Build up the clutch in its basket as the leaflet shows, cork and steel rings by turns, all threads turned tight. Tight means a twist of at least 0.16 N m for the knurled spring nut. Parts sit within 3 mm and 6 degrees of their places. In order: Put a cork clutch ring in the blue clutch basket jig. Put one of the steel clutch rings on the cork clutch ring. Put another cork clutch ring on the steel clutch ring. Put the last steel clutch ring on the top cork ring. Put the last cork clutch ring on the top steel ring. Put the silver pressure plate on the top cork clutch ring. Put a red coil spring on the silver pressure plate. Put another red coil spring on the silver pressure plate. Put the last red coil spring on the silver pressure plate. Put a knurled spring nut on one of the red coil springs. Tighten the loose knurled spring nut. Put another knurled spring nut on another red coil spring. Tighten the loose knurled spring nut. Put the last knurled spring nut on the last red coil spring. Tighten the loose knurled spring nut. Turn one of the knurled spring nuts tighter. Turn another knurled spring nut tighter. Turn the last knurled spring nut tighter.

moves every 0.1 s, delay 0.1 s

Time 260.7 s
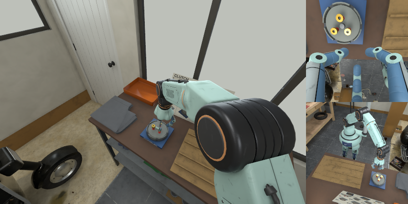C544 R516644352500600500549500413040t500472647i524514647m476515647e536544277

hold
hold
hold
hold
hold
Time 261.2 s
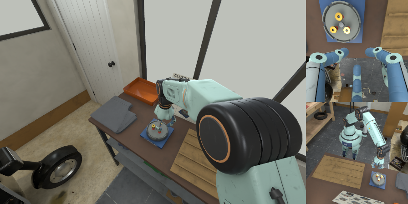C544 R516643352500600500549500413040t500472647i524514647m476515647e536543276

hold
hold
hold
hold
hold
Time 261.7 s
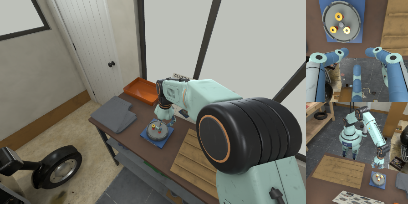C544 R516643352500600500549500413040t500472647i524514647m476515647e536543276

done
